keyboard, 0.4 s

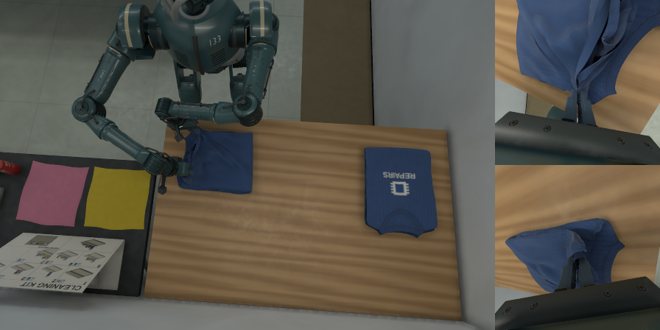R -245 1154 226, 34 94 4, -94 34 9, 8. L -221 1152 399, 36 93 -8, -93 36 4, 4. Base. Camera 2018, -1 98 22, 100 1 0

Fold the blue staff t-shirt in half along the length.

R> x3 L> x4
